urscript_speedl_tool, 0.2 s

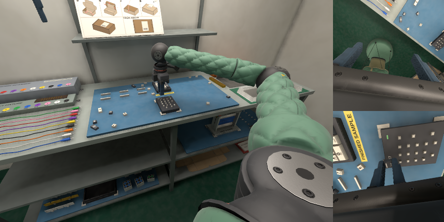R -30 385 690, 0 100 0, 42 1 -91, 17. L -350 21 375, 0 100 0, 77 0 64, 110. Base. Camera 458, 0 60 80, 100 0 0

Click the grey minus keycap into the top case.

speedl(in_tool([0.128, 0.098, 0.014, 0.02, -0.01, 0.31]), a=5) # right
rq_move(227) # right
speedl(in_tool([-0.002, -0.001, -0.001, 0.00, 0.00, 0.00]), a=5) # left
rq_move(0) # left
set_base([0.000, 0.000, 0.00])
